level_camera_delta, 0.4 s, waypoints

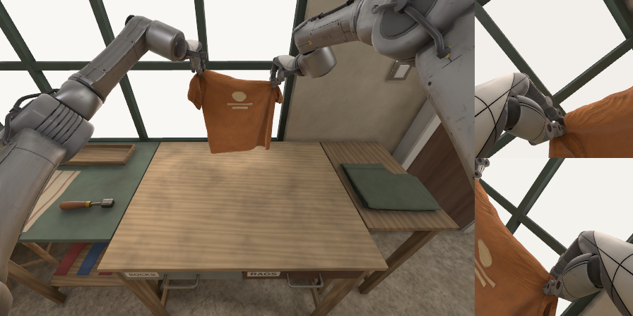R 139 271 785, -19 87 46, -32 -50 81, 0, tips 17 42 136, 19 58 136, 8 56 137, -11 51 132. L -137 224 787, 7 87 49, -12 49 -86, 0, tips 17 -43 135, 26 -55 136, 6 -54 136, -11 -51 131. Base. Head 0 39. Camera 1473, 0 63 77, 100 0 0

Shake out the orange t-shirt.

R499499500501500500500t505535483i502480491m498487493 L499498500501500500500t504467484i495520491m500510494r500500500 B501500500
